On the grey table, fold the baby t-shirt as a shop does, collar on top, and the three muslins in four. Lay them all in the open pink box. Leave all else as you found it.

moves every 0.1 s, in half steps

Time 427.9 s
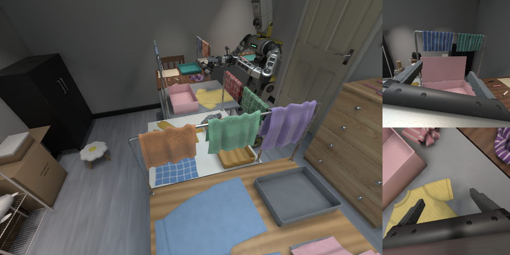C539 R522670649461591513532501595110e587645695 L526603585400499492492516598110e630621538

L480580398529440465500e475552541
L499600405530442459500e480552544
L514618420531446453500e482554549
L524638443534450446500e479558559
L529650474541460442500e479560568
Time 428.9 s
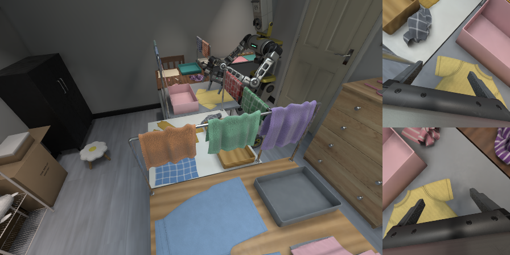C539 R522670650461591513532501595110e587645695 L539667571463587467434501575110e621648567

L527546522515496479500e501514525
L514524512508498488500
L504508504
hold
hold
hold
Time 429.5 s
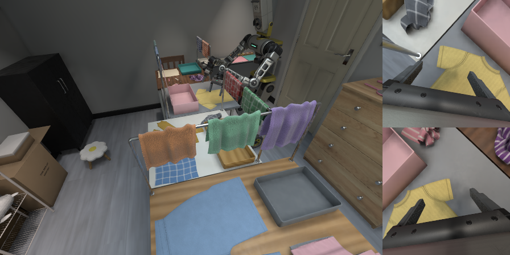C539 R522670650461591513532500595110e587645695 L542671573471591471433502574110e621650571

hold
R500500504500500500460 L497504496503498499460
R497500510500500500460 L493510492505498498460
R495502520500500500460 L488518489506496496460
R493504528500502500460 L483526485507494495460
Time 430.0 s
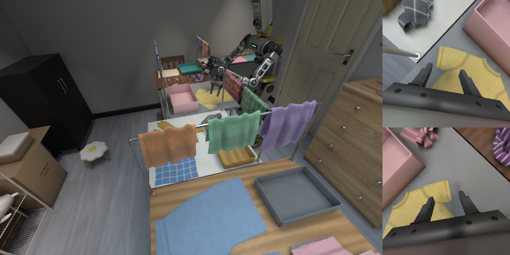C539 R522670653461591513532500595044e587645696 L540674571473593474431501572051e620650571

R490504533 L481530484508496493465
R489504535 L484532483508496493500
R492506534 L486534484506496496500
R492506534 L489536486506498496500
R489502535 L491536487506500496500
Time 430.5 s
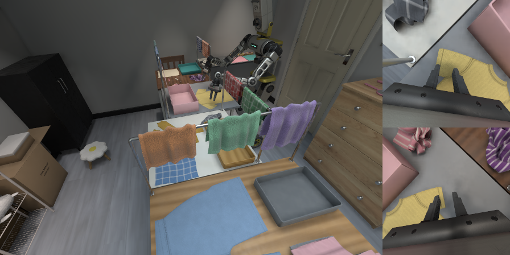C539 R519671662461591513533500594029e587646703 L536684567479596480429500570030e617648572

R489502535501502498500 L491536487504500497500
R490504533 L492536489502500496500
R492504529 L496534491
R494504521 L497526492
R497502514 L500518496502500501500
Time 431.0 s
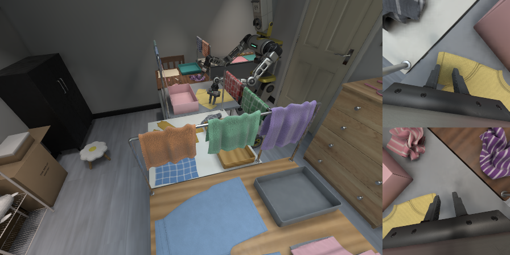C539 R516672670462591514534500594029e587647708 L534692564481596481429500570030e616647573

R499502506
R499500502 L500502500
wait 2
L500502500
L500506500
L500512500
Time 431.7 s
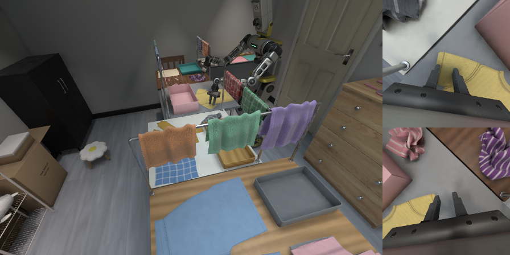C539 R516672670462591514534500594029e587647708 L534694564481596482429499570030e617647573

L500514500
L500514500
L500512500
L499510502
L499508502
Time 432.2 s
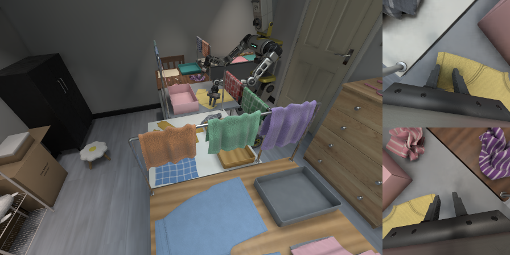C539 R516672670462591514534500594029e587647708 L534697564481596482429499570030e617648574

L500504500
hold
hold
L500502500
L502506501
L502508501
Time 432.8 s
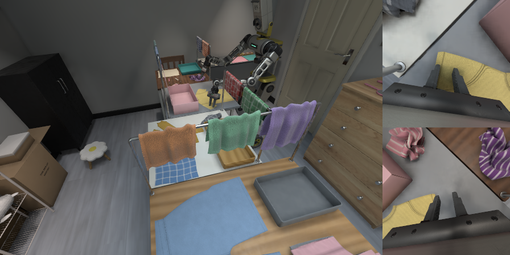C539 R516672670462591514534500594029e587647708 L534698564481596482429499570030e617648574

L499506502
hold
hold
L499506502501500498497
L498506504501500498496
L496506504
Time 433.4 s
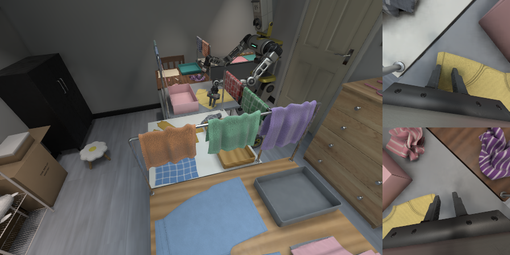C539 R516672670462591514534500594029e587647708 L534699565481597482429500570026e616648575

L496506504500500500497
L497506505
L497506505500500500497
L497506505
L497506505502500501497
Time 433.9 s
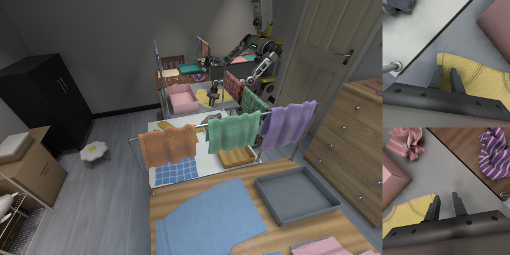C539 R516672670462591514534500594029e587647708 L533699566481596481429500570018e615647576

L495506506
L496506504501500498497
L498506504
L501506503500500500497
hold
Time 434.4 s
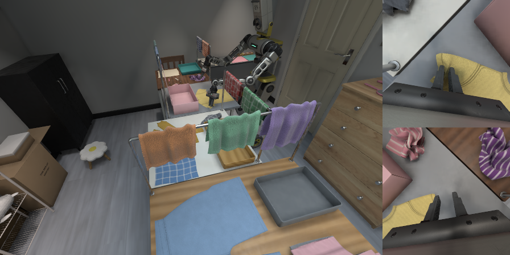C539 R516672670462591514534500594029e587647708 L532699566481596481429500570012e614647576

L502506501500500500497
hold
L500506500501500498497
hold
hold
hold
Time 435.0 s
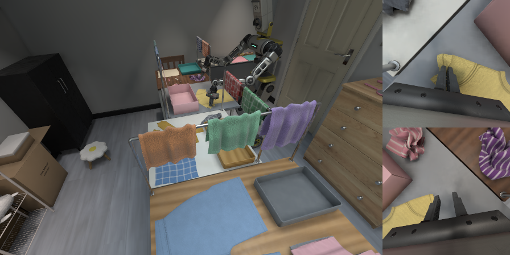C539 R516672670462591514534500594029e587647708 L532699566481596481429500570004e614646576

L502504501502500501497
L501500503
L500494504500502500500
L499488506500504500504
L496480507499506502500
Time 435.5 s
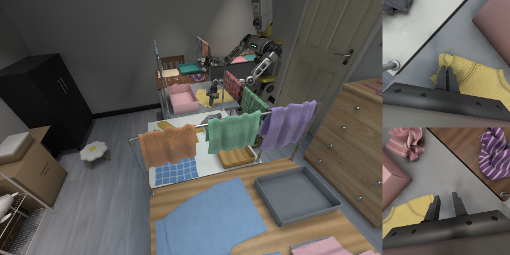C539 R516672670462591514534500594029e587647708 L532697567481596482430499571004e615647576

L495476509499506502500
L495472513497508501500
L495468518496512503500
L494466521496516503500
L495468524496518503500
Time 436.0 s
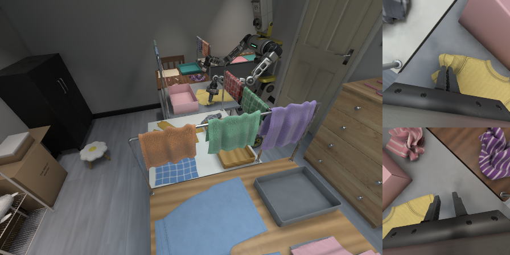C539 R516672670462591514534500594029e587647708 L530689571477596482437500578004e615647576

L493468528494520504500
L494470530493524505500
L493474532493526505500
L493478532494526504500
L493482532494524504500
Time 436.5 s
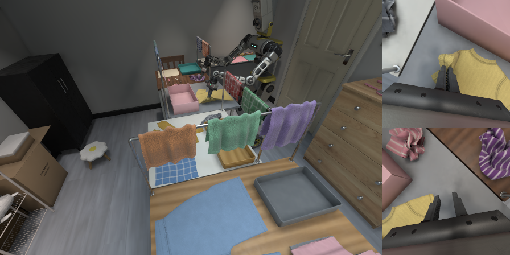C539 R516672670462591514534500594029e587647708 L528681581468593482459503591004e614647576

L493484532494524504500
L494488530494526504500
L494490530494526504500
L494494530494524504500
L492498529492524503500
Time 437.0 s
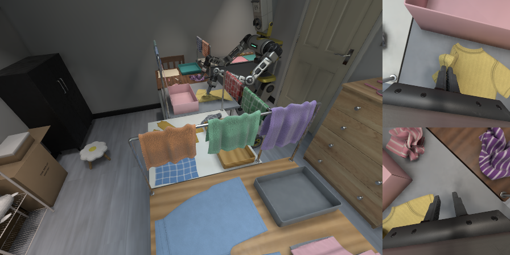C539 R516672670462591514534500594029e587647708 L527678588461591484479508597004e614647577

L492504529492524503500
L494506530492524503500
L494510530492524503500
L494512530492524503500
L494514530492524503500
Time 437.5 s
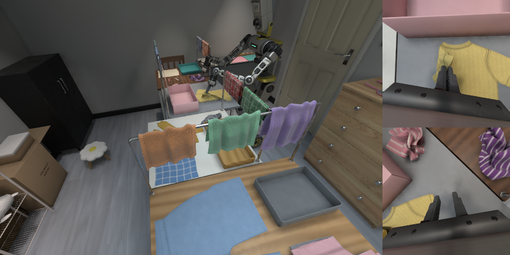C539 R516672670462591514534500594029e587647708 L524680597456589486501516599004e614647578

L494516529493524505500
L495512518496514504500
Le498496495
hold
hold
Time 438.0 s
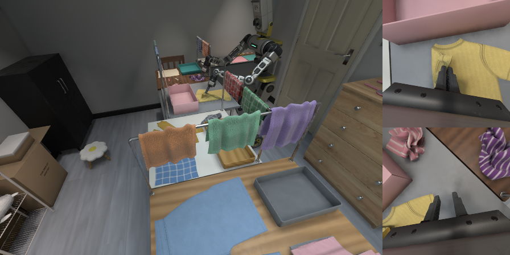C539 R516672670462591514534500594029e587647708 L524682601452587488511520597004e614647578

hold
hold
L498502504497504501500
L498506508493506501500
L498512513487508503500
L496516516482510504500
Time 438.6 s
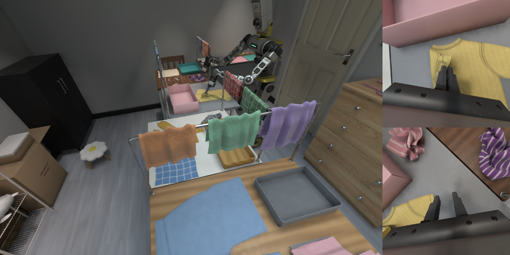C539 R516672670462591514534500594029e587647708 L523684603450585484516527595004e614647579

L495520518481512506500
L495522518480510508500
L498522517478510507500
L499522515479510505500
L498524513479508505500
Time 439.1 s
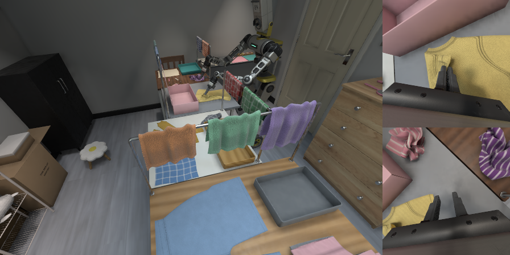C539 R516672670462591514534500594029e587647708 L522690607444578473523546586003e614649583

L497522514479506505500
L499516511482504504500
L499510506489502504500
L499506502
hold
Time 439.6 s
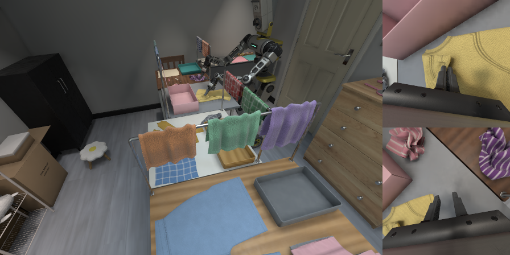C539 R516672670462591514534500594029e587647708 L522694609440573466523556580003e614649587

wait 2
L502498505500500500521
L501496512501500498500
L503490521506500496500
L503486529509496496500
L505482530512494495500
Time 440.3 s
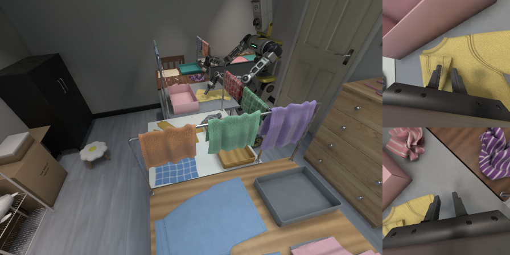C539 R516672670462591514534500594029e587647708 L522692614442575469523552582024e613649589

L506480523515492492500
L508480515517490493500
L506478510516490495500
L505478507516492495500
L506476505516492495500
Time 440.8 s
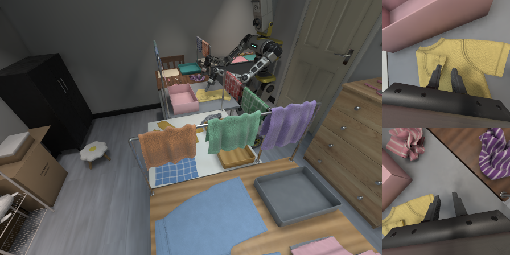C539 R516672670462591514534500594029e587647708 L524686618449583476519537591024e611648591

L507476504514492494500
L505478503514492494500
L504484502511494496500
L502490501505496498500
L500496500503498499500
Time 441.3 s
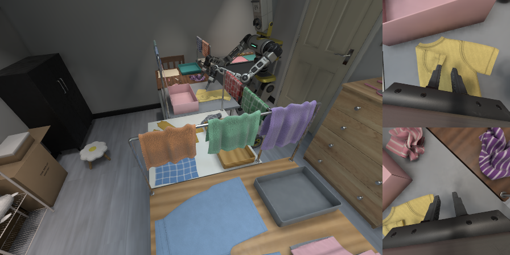C539 R516672670462591514534500594029e587647708 L525681619454587483514526595024e611647591

hold
hold
L504500497500502500500
L507498495501504498500
L512496490504508497500
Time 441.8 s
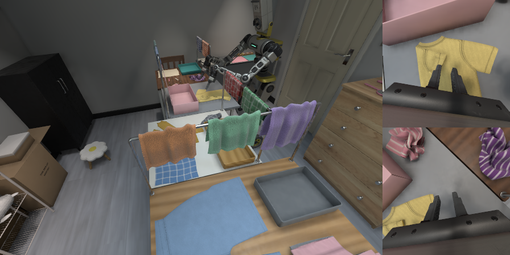C539 R516672670462591514534500594029e587647708 L526680618454588485516525595024e611647590

L518492487505514498500
L526490484506518496500
L533488479507522495500
L537488476507526495500
L540488473507528495500
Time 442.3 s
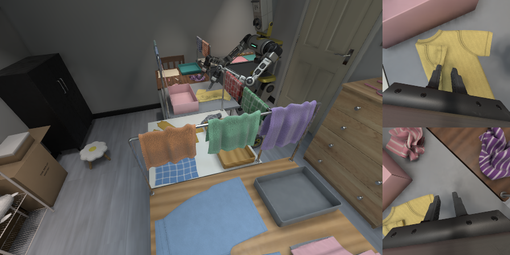C539 R516672670462591514534500594029e587647708 L535677612456590500537518591024e617650579

L542490474507528495500
L541490476505530494500
L541492476505530494500
L540492478505530494500
L541496481504530493500
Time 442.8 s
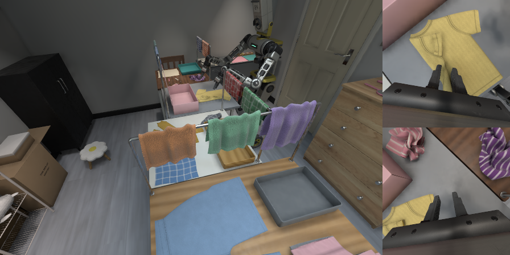C539 R516672670462591514534500594029e587647708 L547675606463592516562511578024e625651567

L539498481503530495500
L538502483503530495500
L538502483501530494500
L538502483501530494500
L537504485500532496500
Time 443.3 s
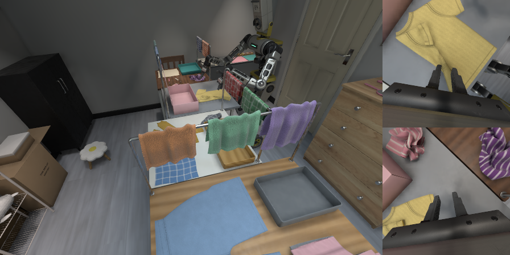C539 R516672670462591514534500594029e587647708 L557675601475593527582506556024e632649558

L537506485500532496500
L537508485500530496500
L536508487498530495500
L535508489498530495500
L534510490498530495500
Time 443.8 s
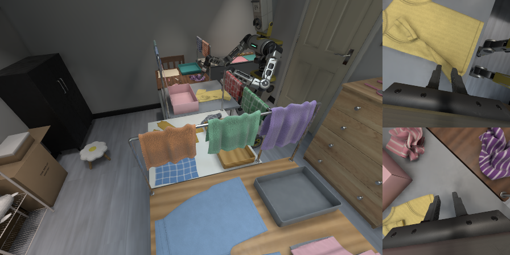C539 R516672670462591514534500594029e587647708 L567677598487594532595503530024e637647552

L534514490497530496500
L531514491497528496500
L526512493499524497500
L521510495498520499500
L515508496498516499500
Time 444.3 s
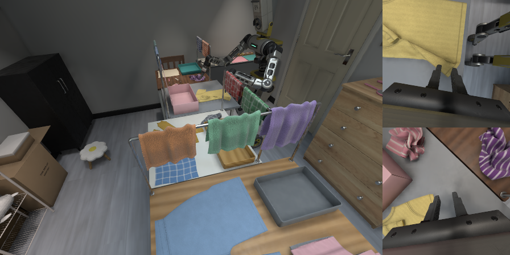C539 R516672670462591514534500594029e587647708 L575680596497595532600501506024e640645549

L510506498498510499500
L505504498498506499500
hold
L500500500
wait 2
L500502500503506499500
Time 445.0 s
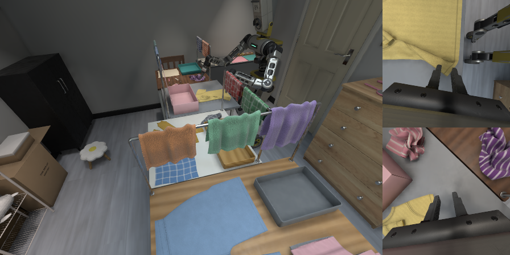C539 R516672670462591514534500594029e587647708 L576681596499595531600501502024e640645548

L499508497504512500500
L499516493507520499500
L502520492510528498500
L500524491510530498500
L500528491510528498500
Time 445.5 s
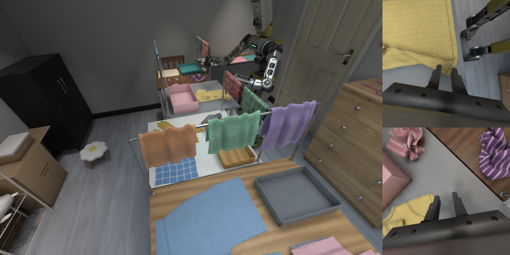C539 R516672670462591514534500594029e587647708 L576685594507593537598500482024e639645548

L501528494507522499500
L500528496504516500500
L499530497503510499500
L500530500
L500530500500502500500
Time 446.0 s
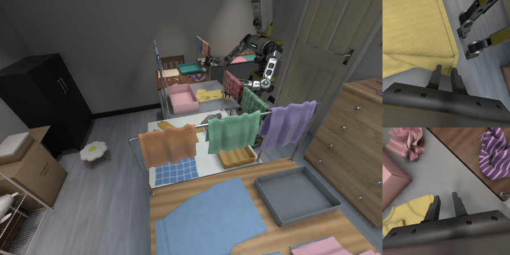C539 R516672670462591514534500594029e587647708 L576694593513591540595500468024e638646550

L500530500
L500524500
L500514500
hold
hold
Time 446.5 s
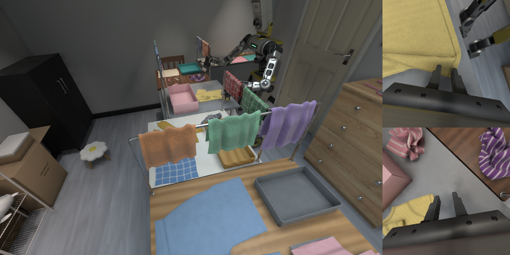C539 R516672670462591514534500594029e587647708 L576698593513591540595500468025e638647551

L498506499500500500497
L497506501500500500508
L496506503500500500497
L495506502
L495506502499498502497
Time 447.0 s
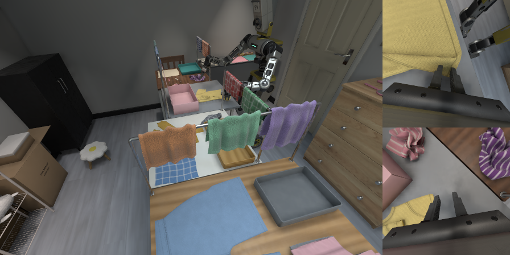C539 R516672670462591514534500594029e588647708 L575698593514590540595500468019e637647552

L495506502
L496506500500500500497
L495506502
L495506502500500500497
hold
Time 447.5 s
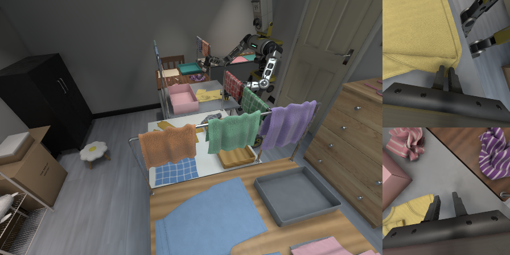C539 R516672670462591514534500594029e588647708 L574698593514590540595500468011e636647553

L499506502499500502497
hold
L500506500500498500497
hold
L500506500500500500500
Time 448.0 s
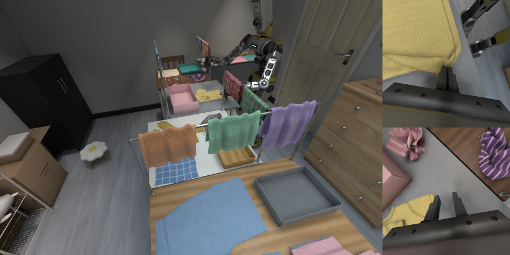C539 R516672670462591514534500594029e587647708 L573698593513591540595501468002e636647553

hold
L500506500500500500497
L502504501497498501500
L501502503
L501498503496496503504
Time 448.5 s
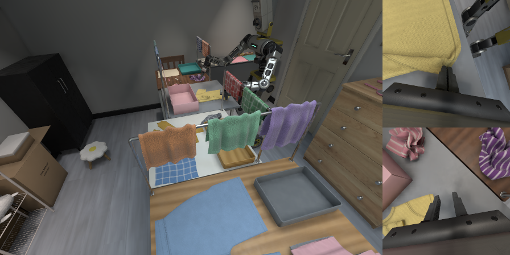C539 R516672670462591514534500594029e587647708 L573698594512591539595501469002e636647552

L503492504494494504500
L503486504488492505500
L503482504487492507500
L504480506485490508500
L503478508482488509500
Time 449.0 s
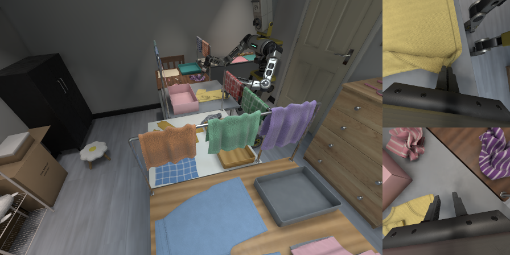C539 R516672670462591514534500594029e587647708 L574694595503596528597504477002e638647551

L503480508481486511500
L503482508481486511500
L504484509479486510500
L504484511478486509500
L504486511478486509500
